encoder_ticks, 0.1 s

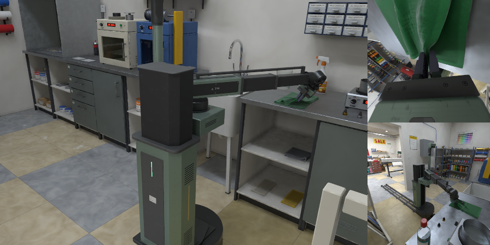R joints 32 205 209 29 -106 -24, 745 -327 930, 1 54 -84, -6 -84 -54, 8. Torso joints 613. Base. Camera -1202 -900 1485, 74 57 -36, 62 -79 1
2407,205,209,2379,842,1778,8,613,0,0,2048

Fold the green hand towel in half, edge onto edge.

2408,205,208,2371,845,1775,7,613,0,0,2048
